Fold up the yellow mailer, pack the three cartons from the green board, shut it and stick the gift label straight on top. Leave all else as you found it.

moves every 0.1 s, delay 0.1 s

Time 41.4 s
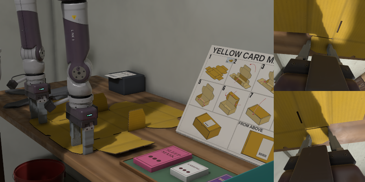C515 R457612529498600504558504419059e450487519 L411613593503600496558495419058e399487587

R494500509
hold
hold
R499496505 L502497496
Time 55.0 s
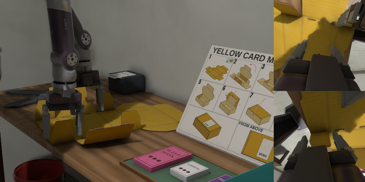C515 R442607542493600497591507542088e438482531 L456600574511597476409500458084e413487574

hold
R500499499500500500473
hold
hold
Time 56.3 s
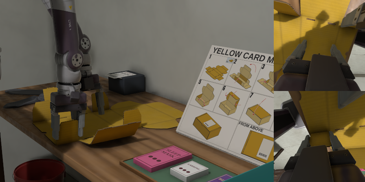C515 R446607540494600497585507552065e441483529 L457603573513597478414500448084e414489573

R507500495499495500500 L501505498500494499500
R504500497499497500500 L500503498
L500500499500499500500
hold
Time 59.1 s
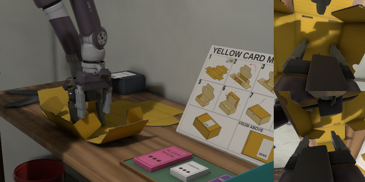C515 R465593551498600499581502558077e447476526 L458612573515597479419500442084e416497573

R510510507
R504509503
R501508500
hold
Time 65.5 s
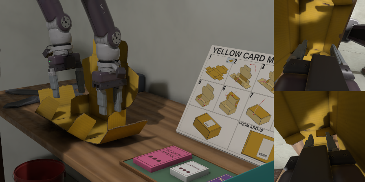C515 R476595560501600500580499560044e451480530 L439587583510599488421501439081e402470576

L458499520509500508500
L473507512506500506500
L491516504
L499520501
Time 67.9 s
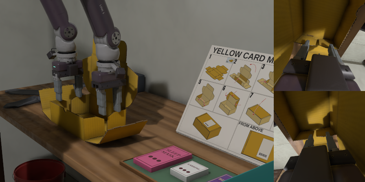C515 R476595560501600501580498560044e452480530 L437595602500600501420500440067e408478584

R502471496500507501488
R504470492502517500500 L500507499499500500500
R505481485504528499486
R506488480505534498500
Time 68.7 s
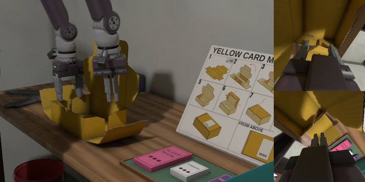C515 R479581548507599509600493498011e451465519 L437595602500600501420501440067e408478584

R506491479505534498500
R504495487503521499500
R502499496500507500500
hold
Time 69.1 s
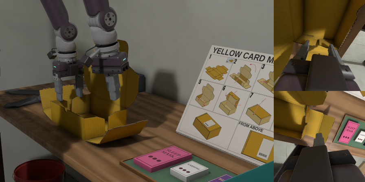C515 R481578540514598511588493454000e450460513 L437595602500600501420501440067e408478584

hold
R500500501
hold
R500500502
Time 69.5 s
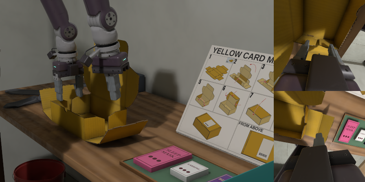C515 R482578540514599511588493453000e450460513 L438595602500600501420501440067e408478584

hold
hold
hold
R503501500501501499500
R511503495503504496500
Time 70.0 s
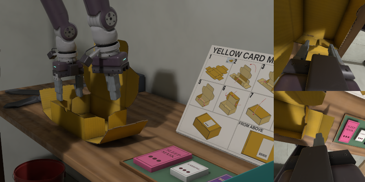C515 R482578540514598511588493453000e450460514 L438595602500600501420501440067e408478584

R523506487507509493500
R532508480513514490500
R533508478519516490500
R526504480523516492500
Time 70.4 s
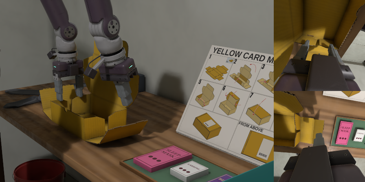C515 R492581534527594521578491439000e455462510 L438595602500600501420501440067e408478584

R515500485524514496500
R506498491520511498500
R500498496512506500500
R499499499505502500500
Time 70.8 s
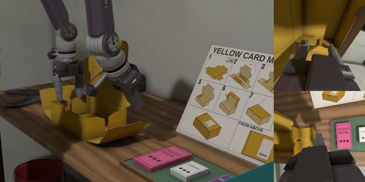C515 R497581529537582543566510425000e463466500 L438595602500600501420501439067e407478584

hold
hold
R499519501 L498507499499500500497
R499539502 L498507498
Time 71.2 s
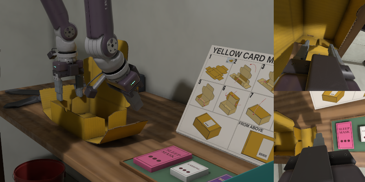C515 R498581529538581545565511425000e464466498 L438595602500600501420501439067e408478584

R499546502
R497543502
R493527506
R490509512
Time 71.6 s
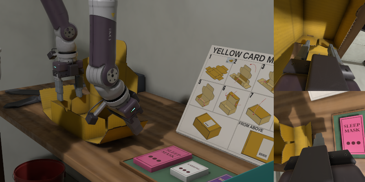C515 R497600530537581545565512425000e470483501 L438596602500600501420501439063e407478584

R488496515
R487488515
R488486516
R488487517
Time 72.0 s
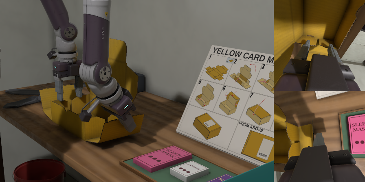C515 R492598536538581544565511425000e467483507 L438596602500600501420501439063e408478584

R487487519
R486486520
R486486520
R486486520
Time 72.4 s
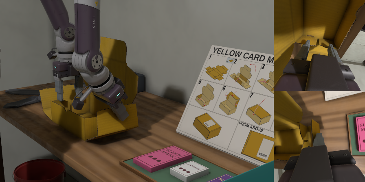C515 R486592544538581544565511425000e460478514 L438596602500600501420501439063e407478584

R486488520
R485490521
R484494522
R484497523
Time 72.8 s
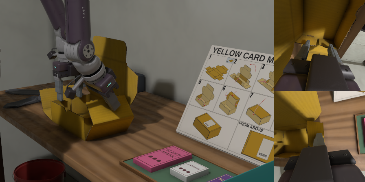C515 R480587552538581544565511425000e452473520 L438596602500600501420501439063e408478584

R484500523
R485502521501500500520
R491503513
R497503504500500500540
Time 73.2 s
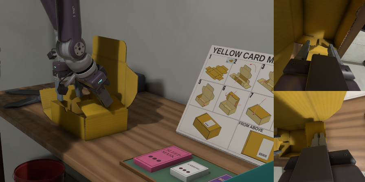C515 R474587561538581545565511425019e445473526 L438596602500600501420501439063e408478584

R502503497500500500530
R505503494501499501534
R508506493503497503500
R508509494505495504500
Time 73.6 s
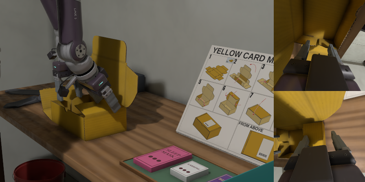C515 R475589560537581546565513425081e446474526 L438596602500600501420501439063e408478584

R504509499505495504497
R498508504504497503467
R492506509502498501500
R489506512500500499500
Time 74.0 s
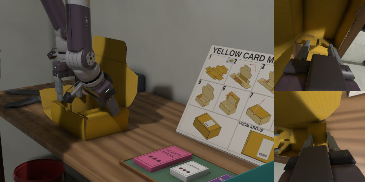C515 R476593561530579553569521430048e452478523 L438596602500600501420501439063e407478584

R491510508496504497500
R496515501491507494500
R499517497489509492500
R500519495490509493495
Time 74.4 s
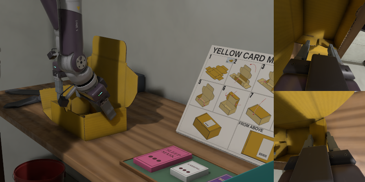C515 R473597563538581544565511425048e447482529 L438596602500600501420501439064e407478584

R501517494493506495500
R502514494496503497485
R505511493497502498500
R506511493497502498500
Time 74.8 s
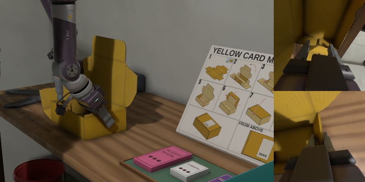C515 R474604561547581534559500419029e443488535 L438596602500600501420501439064e408478584

R505507494497502499500
hold
hold
R501501498
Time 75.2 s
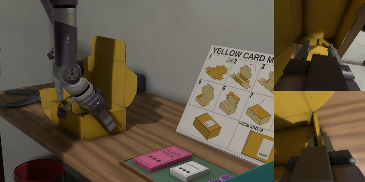C515 R475606559548582531557498418029e444491535 L438596602501600501420501439064e407478584

hold
R501501498
hold
hold
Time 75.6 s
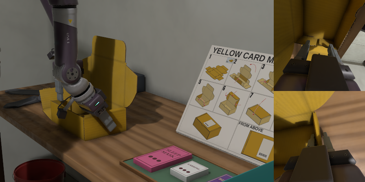C515 R476606559548582531557498418028e444491535 L438596602500600501420501439064e408478584

hold
hold
hold
R501500498500500500497
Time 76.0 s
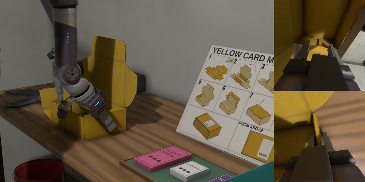C515 R476606559548582531557498418028e444491535 L438596602500600501420501439064e408478584

hold
R501500499499500499497
hold
R501500498500500500497
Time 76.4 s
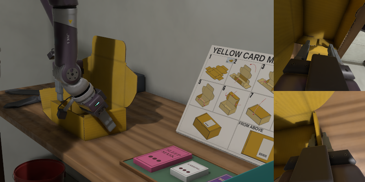C515 R476606559548582531558497418024e444491535 L438596602500600501420501439064e408478584

hold
R501500498499501499497
hold
R501499498500500500497
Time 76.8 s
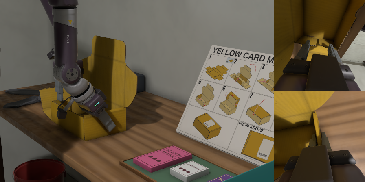C515 R475606559548582531557497418020e444491535 L438596602500600501420501439064e407478584

R501499498500500500500
R501499498500500499497
R501499498
hold
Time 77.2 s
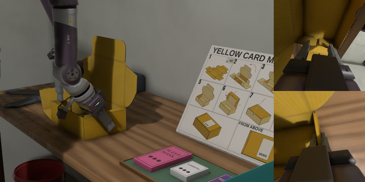C515 R475606559548582532558498418017e444491535 L438596602500600501420501439064e407478584

R502503498499501499497
R501507498
R501511499
R501514498
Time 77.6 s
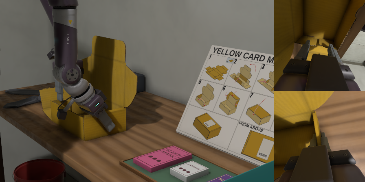C515 R475607559548582531557498418016e444491535 L438596602501600501420501439064e408478584

R501517498500500499500
R501519499
R502514499
R501501501500500500500 L502501501500500500500
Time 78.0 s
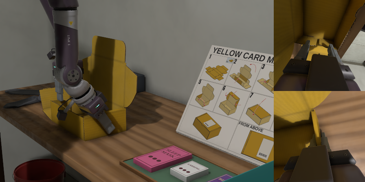C515 R475608559546583530557498418016e444492535 L438596602501600501420501440064e408479584

R502500501
L501501500
R501501500501500497497
hold
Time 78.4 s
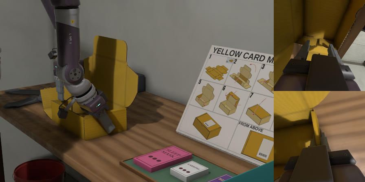C515 R475608559545584529557498418014e444491535 L438595603501600501420501439064e407478584

R501503500501500497500
R502507500502500495500
R502510500502500493500
R501511500
R501512499
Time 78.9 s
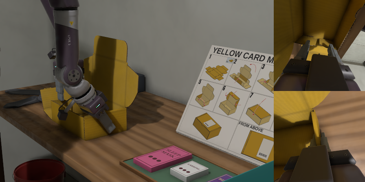C515 R476608559548582531557498418015e444493535 L438595602501600501420501440064e408478584

R501516499501500496500
R501519499
R501519499
R501500501500500500500 L501501501
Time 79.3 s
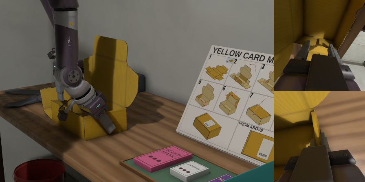C515 R476608560547583531557498418014e444493535 L438595602501600501420502440064e408478584

R502500501
hold
hold
hold
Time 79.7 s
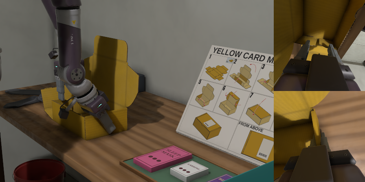C515 R476609560544585530557499418014e445492535 L439595603500600501420501439064e407478584

R502502500502501494500 L498482499500498499497
R502503500503501492500 L497467501500494499483
R501504499502501493500 L493470507500483497500
L489482513500473496485
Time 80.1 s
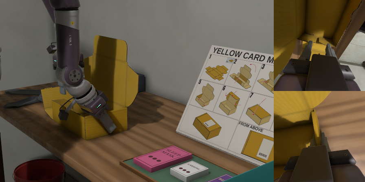C515 R476608560547582531557498418014e444492535 L438588603502600501423502436047e405472583

L487489517499467495500
L486491518499465494484
L486491518500464494500
L486491517500464494484
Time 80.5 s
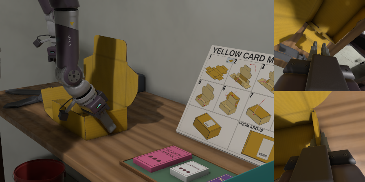C515 R476608560548582531558498418014e444492535 L433582610509600503460506409016e398466586

L486491517500464494500
L486492517500467495500
L491495510500480497500
L497498503500493499500
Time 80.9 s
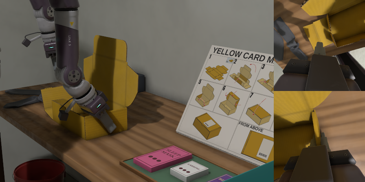C515 R476608560548582531558498418014e444493535 L427579617514599509513508401000e392463588

hold
hold
hold
hold
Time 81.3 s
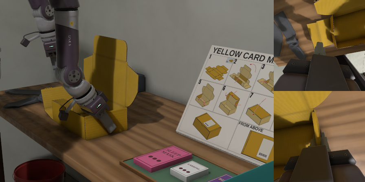C515 R476608560548582531557498418014e444492535 L426578618514598510519507402000e391462588

L499500501501499500500
L496501509503497499500
L492502522506493497500
L489502533509490493500
